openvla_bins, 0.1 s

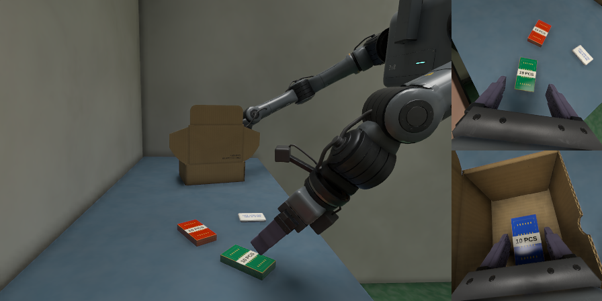R -60 90 1160, -59 81 -4, -31 -18 93, 69. L 87 153 521, -52 68 52, 61 -14 78, 81. Base. Camera 325, 3 -98 -18

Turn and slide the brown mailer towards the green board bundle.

128 122 127 128 128 128 187 128 128 128 128 128 128 220 128 128 128
